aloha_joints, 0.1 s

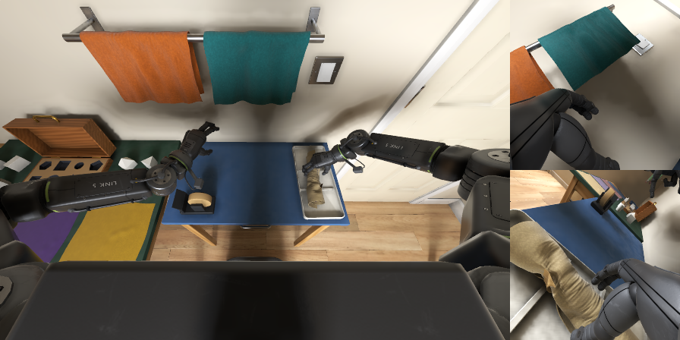R joints 73 53 -108 80 -48 47 89, 480 -244 839, 0 2 -100, 1 100 2, 64, tips 13 1 104, 20 77 105, 6 77 105, -8 34 56, -17 33 50. L joints 61 66 -98 128 -47 -45 114, 500 140 1017, 69 -33 -64, -58 28 -76, 66, tips 12 0 104, 20 -78 106, 5 -79 105, -8 -34 55, -18 -32 50. Torso joints 783. Base. Head 0 58. Camera 123 0 1439, 53 0 -85, 0 -100 0
[1.068, 1.148, -1.714, 2.227, -0.826, -0.779, 1.991, 0.82, 0.012, 0.000, 0.104, 0.020, -0.078, 0.106, 0.005, -0.079, 0.105, -0.008, -0.034, 0.055, -0.018, -0.032, 0.050, 1.280, 0.931, -1.892, 1.392, -0.833, 0.814, 1.560, 0.79, 0.013, 0.001, 0.104, 0.020, 0.077, 0.105, 0.006, 0.077, 0.105, -0.008, 0.034, 0.056, -0.017, 0.033, 0.050, 0.783, 0.000, 0.000, 0.000, 0.002, 1.013]

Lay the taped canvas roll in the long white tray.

[1.068, 1.148, -1.714, 2.227, -0.826, -0.779, 1.991, 0.82, 0.013, 0.000, 0.104, 0.019, -0.079, 0.105, 0.005, -0.079, 0.105, -0.008, -0.034, 0.055, -0.017, -0.032, 0.050, 1.340, 0.969, -1.899, 1.453, -0.855, 0.839, 1.616, 0.79, 0.013, 0.001, 0.104, 0.020, 0.077, 0.105, 0.005, 0.078, 0.105, -0.008, 0.033, 0.056, -0.017, 0.033, 0.050, 0.783, 0.000, 0.000, 0.000, 0.003, 1.012]
